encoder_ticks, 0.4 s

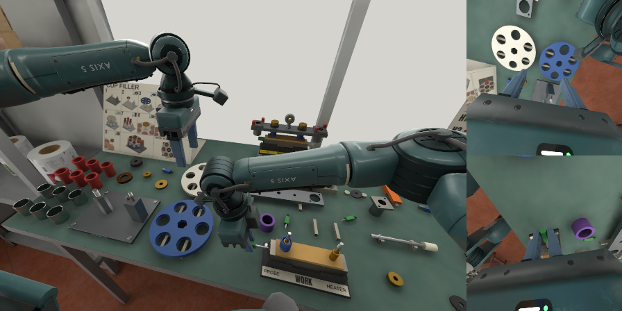R joints 92 -2 -104 94 -87 94 7, 344 32 51, -1 -30 -95, 100 -1 0, 14. L joints 113 47 -98 104 -73 95 -31, 440 203 223, 0 0 -100, -100 -4 0, 67. Torso joints 399. Base. Camera 114 19 481, 78 17 -60, 22 -98 0
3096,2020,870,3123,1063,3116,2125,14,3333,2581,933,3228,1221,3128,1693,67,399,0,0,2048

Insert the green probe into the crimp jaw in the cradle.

3098,2036,868,3139,1061,3113,2127,0,3333,2580,933,3227,1221,3128,1693,67,399,0,0,2048
